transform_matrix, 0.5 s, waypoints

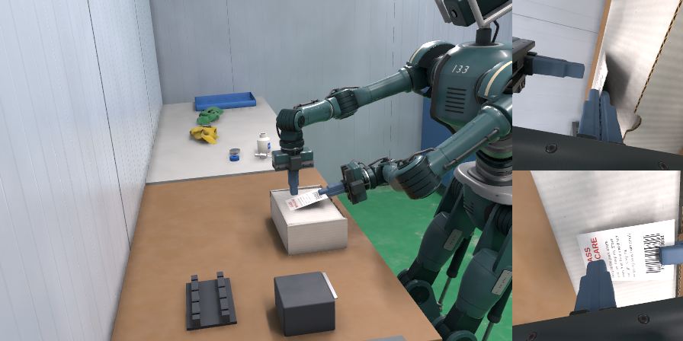R 557 -24 135, 0 2 -100, -100 -4 0, 0. L 471 -23 116, 98 3 -21, -21 0 -98, 0. Base. Camera 804 1283 687, -10 -93 -34, -99 13 -6
right matrix: 0.037 -0.999 -0.001 0.557 -0.999 -0.037 0.016 -0.024 -0.016 0.001 -1.000 0.135; gripper: 0.000
left matrix: 0.034 -0.209 0.977 0.471 -0.999 0.003 0.035 -0.023 -0.010 -0.978 -0.209 0.116; gripper: 0.000
base: 0.000 0.000 0.000

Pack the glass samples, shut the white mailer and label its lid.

right matrix: 0.038 -0.999 0.001 0.558 -0.999 -0.038 0.017 -0.023 -0.017 -0.002 -1.000 0.101
left matrix: 0.033 -0.209 0.977 0.471 -0.999 0.003 0.035 -0.023 -0.010 -0.978 -0.209 0.116
